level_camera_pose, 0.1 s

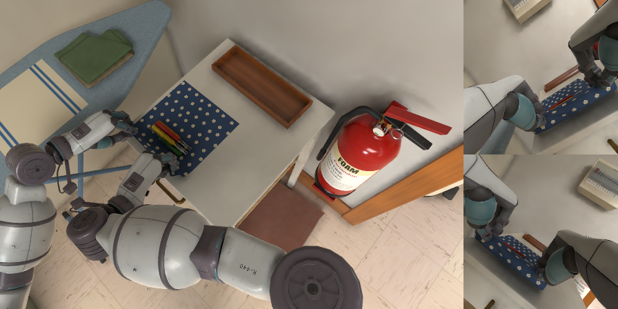R -220 718 259, 29 86 43, 46 -52 72, 0, tips 21 49 154, 31 62 155, 7 61 155. L -339 718 368, 35 86 38, -58 51 -63, 0, tips 20 -49 154, 28 -63 155, 6 -60 154. Base. Camera 782, -6 93 37, 100 6 0
R445679315529586543546448572000t500500500i500500500m500500500 L415679342535586538442551437000t500500500i500500500m500500500 B500500500

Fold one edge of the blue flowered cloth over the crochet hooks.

R449676319523590536549457576000t503522492i498486495m500494497 L419676346529590531439543434000t504477492i500516494m501506497
